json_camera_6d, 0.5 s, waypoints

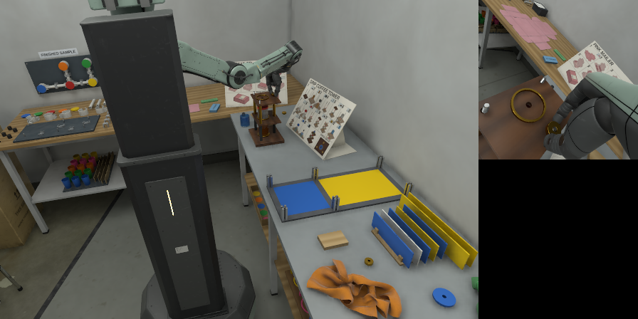R 181 -352 1669, 7 84 54, -51 -44 74, 12, tips 21 34 149, 21 75 151, 8 54 85, -13 50 74. Base. Camera 885, -7 -84 -54
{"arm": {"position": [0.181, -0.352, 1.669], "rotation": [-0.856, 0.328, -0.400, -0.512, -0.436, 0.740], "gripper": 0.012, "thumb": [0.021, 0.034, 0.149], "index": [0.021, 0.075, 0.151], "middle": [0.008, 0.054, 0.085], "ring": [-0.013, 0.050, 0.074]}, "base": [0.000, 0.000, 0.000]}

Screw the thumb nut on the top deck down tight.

{"arm": {"position": [0.180, -0.352, 1.669], "rotation": [-0.856, 0.328, -0.399, -0.512, -0.436, 0.740], "gripper": 0.010, "thumb": [0.002, 0.036, 0.149], "index": [0.039, 0.072, 0.151], "middle": [0.008, 0.054, 0.084], "ring": [-0.013, 0.050, 0.074]}, "base": [0.000, 0.000, 0.000]}
